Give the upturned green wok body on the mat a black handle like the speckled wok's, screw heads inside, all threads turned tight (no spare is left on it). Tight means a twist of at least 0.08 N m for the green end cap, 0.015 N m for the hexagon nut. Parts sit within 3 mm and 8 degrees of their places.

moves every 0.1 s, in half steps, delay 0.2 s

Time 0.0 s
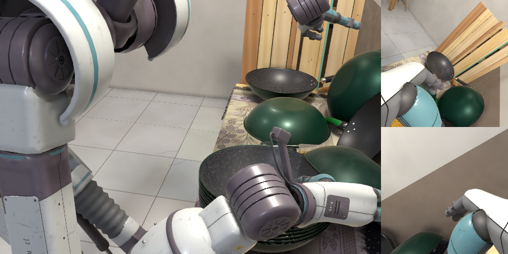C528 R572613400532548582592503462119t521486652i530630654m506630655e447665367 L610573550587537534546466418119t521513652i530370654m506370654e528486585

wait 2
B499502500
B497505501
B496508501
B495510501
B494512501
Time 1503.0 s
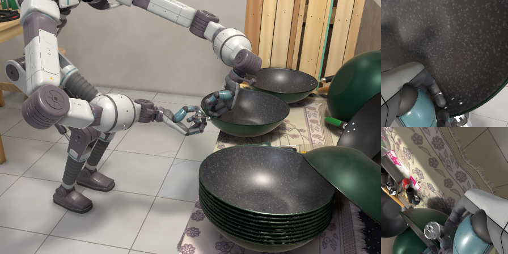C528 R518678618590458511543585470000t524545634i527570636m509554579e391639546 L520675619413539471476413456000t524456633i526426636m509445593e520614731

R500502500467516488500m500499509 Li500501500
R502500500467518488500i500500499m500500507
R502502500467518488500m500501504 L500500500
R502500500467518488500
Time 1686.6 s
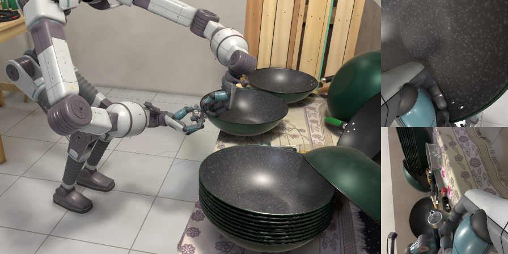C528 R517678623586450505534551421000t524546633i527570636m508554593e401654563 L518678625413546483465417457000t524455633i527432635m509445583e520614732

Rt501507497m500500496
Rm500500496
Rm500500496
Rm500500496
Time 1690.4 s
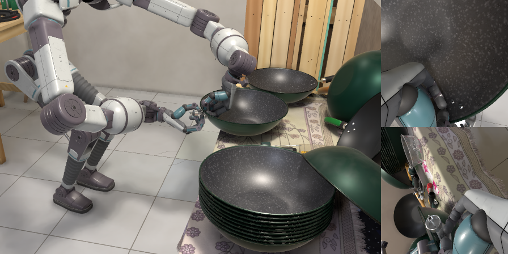C528 R517678623588453504537564433000t524543633i527573635m508554592e398651559 L518678625413546483465417457000t524455633i527432635m509445583e520614732

R504500499474514493500
R502500500485510495500
hold
hold
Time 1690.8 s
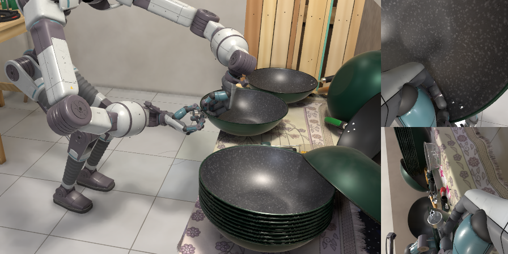C528 R517678624586450504534551421000t524543633i527573635m508554592e401654563 L518678625413546483465417457000t524455633i527432635m509445583e520614732

Lt500498499i500501499
L500500500t500499500
L502500500t500501500i500499500
L504498501
L504498501t500502500
L504496501t500502500i499496500m500500503
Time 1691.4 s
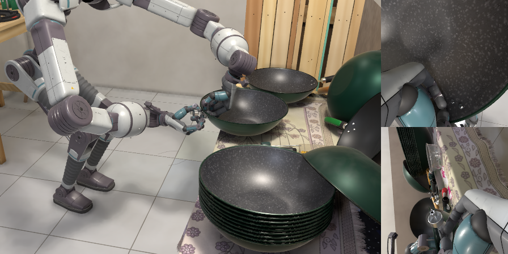C528 R517678623586449504534551421000t524543633i527573635m508554592e401654563 L518678625413546483465417457000t524456633i527431635m509445583e520614732

L502494498497494507500t500501500m500500506
L499490496495490513500m500500507
L500494498496494511500t500499500m500500506
Lm500500503
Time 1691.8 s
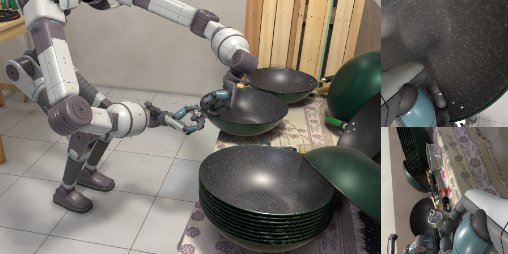C528 R517678623586449504534551421000t524543633i527573635m508554592e401654563 L518676625411540478472414458000t524457633i527427635m509446589e520615733

Lm500500503
hold
hold
Rt500503500i500497500
R500500498500498500500t500505500i500495500
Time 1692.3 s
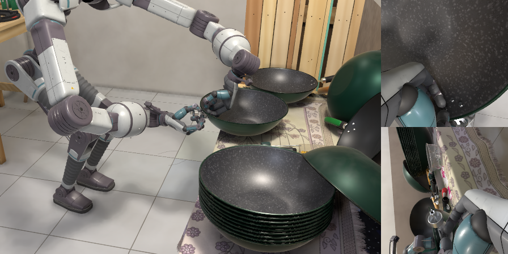C528 R517678623586449504534551421000t524543633i527573635m508554592e401654563 L518676625411539478472414458000t524456633i527427635m509446593e520615733

Ri501495500
Rt500504500i501495500
Rt500500499i500499499
Rt501502498i501496498m500500499
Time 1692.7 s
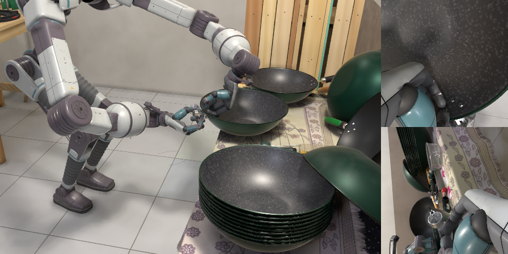C528 R517678623586449505535551421000t524547634i527570636m508554592e401654563 L518676625411539478472414458000t524456633i527427635m509446593e520615733

Rt501505497i501494496m500499496
Rt501506497i501493496
Rt501507497m500500496
Rm500500496
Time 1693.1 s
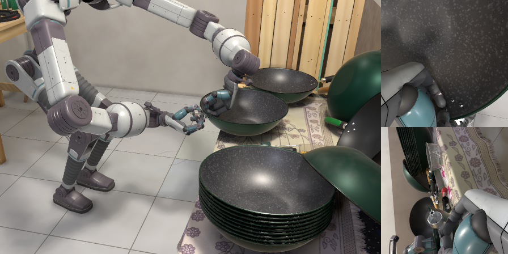C528 R517678623586449505535551421000t524546633i527569636m509553589e401654563 L518676625411539478472414458000t524456633i527427635m509446593e520615733

Rm500500496
Rm500500496
R500500500502500502500
R500498502515494503500m500500496e498490488
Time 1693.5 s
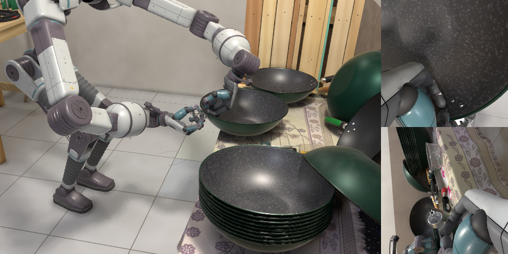C528 R517678623586449505535551421000t524547633i527569636m509553585e401654563 L518676625411539478472414458000t524456633i527427635m509446593e520615733

R500498502528486507500
R500498500532484508500
R500498500535484509500m500501498
R498498502535482509500
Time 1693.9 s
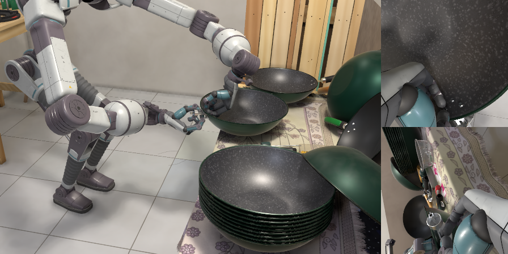C528 R517678623588452503538565434000t524547633i527569636m509554581e399652559 L518676625411539478472414458000t524456633i527427635m509446593e520615733

R498498502534482507500
R498498500532482508500t501505497i501495497m500502499
R498498500533482510500i501494497
R500498498535484509500t501505498m500501499e484468469
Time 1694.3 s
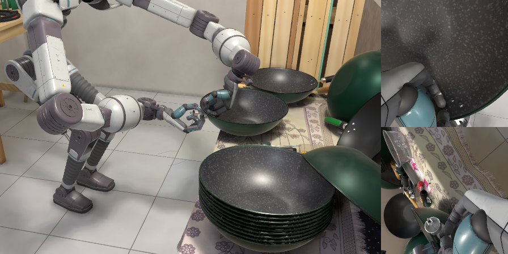C528 R517678624590457503541583461000t524547633i527569636m509555579e394648554 L518676625411539478472414458000t524456633i527427635m509446593e520615733

R500498498532484508500
R500500500519490504500t501506497i501493496
R500500500507496503500t502507497
Ri502492496
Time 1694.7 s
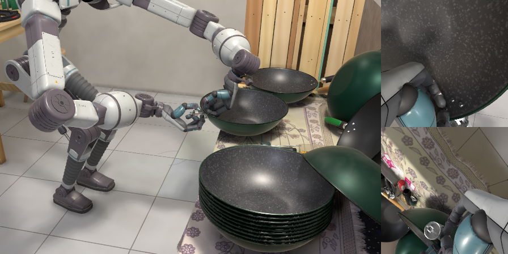C528 R517678623592460502540590481000t523547633i527569636m509556578e391643549 L518676625411539478472414458000t524456633i527427635m509446593e520615733

hold
Rt501505498i501494497
Rt500502499i500498499
Rt499500500i499500500
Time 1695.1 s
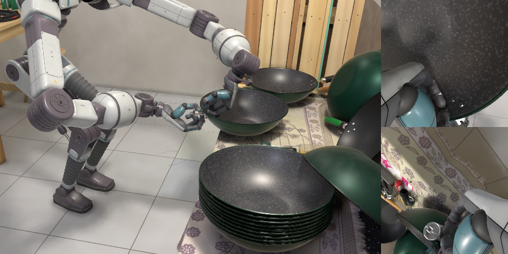C528 R517678624592461503539590482000t524547633i528569636m509556578e391642548 L518676625411539478472414458000t524456633i527427635m509446593e520615733

Rt500499500i500501500
Rt500498500i500502500
hold
Rt500497500i499503500m500499505
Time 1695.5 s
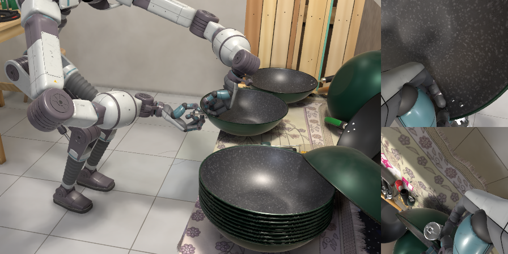C528 R517678624592461503539590481000t523546633i527571636m509556578e391642548 L518676625411540478472414458000t524456633i527427635m509446593e520615733

Rm500500507
Ri500502499m500500507
Rm500500508
R500500500498500498500t501500500m500500505
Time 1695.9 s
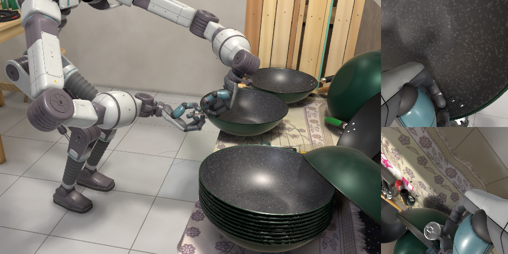C528 R517678624592461503539590481000t523544633i527573636m509555585e391642548 L518676625411539478472414458000t524456633i527427635m509446593e520615733

R500502500487504496500m500499506
R498502498476510495500
R498502498472512493500
R500502500472514493500
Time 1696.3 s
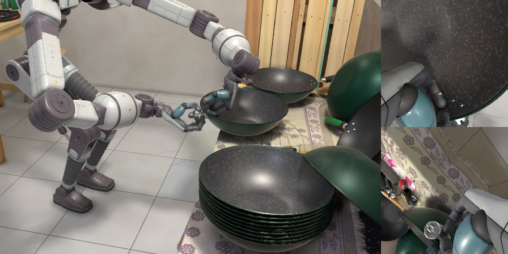C528 R517678623591459504540587472000t524544633i527574635m509554592e392644550 L518676625411540478472414458000t524456633i527427635m509446593e520615733

R500502500472514493500
R500502500472514491500
R502500500472514491500e521518524
R502500500472516493500
